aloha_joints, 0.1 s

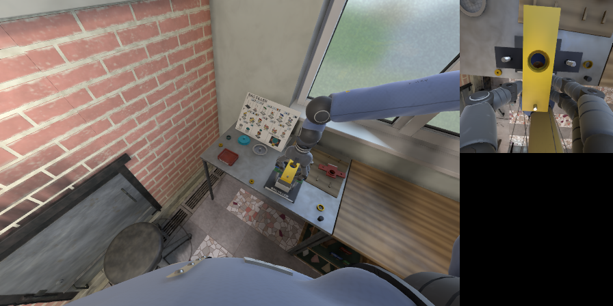R joints 105 50 -125 128 -66 -7 -75, 574 -285 1004, 1 -1 -100, -51 -86 0, 46, tips 0 -35 176, 15 34 178, -15 34 178. Torso joints 859. Base. Head 2 50. Camera 134 -5 1670, 64 3 -77, 4 -100 0
[1.840, 0.869, -2.188, 2.230, -1.150, -0.126, -1.315, 0.30, 0.000, -0.035, 0.176, 0.015, 0.034, 0.178, -0.015, 0.034, 0.178, 0.859, 0.000, 0.000, 0.000, 0.036, 0.873]

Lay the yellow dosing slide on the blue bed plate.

[1.833, 0.868, -2.189, 2.228, -1.147, -0.136, -1.317, 0.20, 0.000, -0.007, 0.167, 0.015, 0.012, 0.172, -0.015, 0.013, 0.172, 0.859, 0.000, 0.000, 0.000, 0.036, 0.873]
